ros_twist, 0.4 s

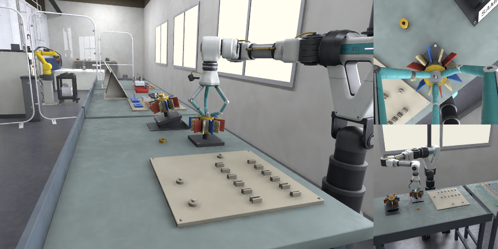R 431 -332 933, 0 0 -100, -99 -17 0, 28, tips 0 -19 166, 18 10 167, -18 10 167. Base. Camera 911 566 1179, -39 -89 -25, -92 39 4

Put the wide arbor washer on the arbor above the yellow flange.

twist: {linear: {x: 0.002, y: 0.000, z: 0.001}, angular: {x: 0.00, y: 0.00, z: 0.00}}
gripper: {position: 0.030}
thumb: {thumb_x: 0.000, thumb_y: -0.012, thumb_z: 0.004}
index: {index_x: 0.014, index_y: 0.009, index_z: 0.003}
middle: {middle_x: -0.016, middle_y: 0.009, middle_z: 0.005}
cmd_vel: {linear: {x: 0.000, y: 0.000}, angular: {z: 0.000}}
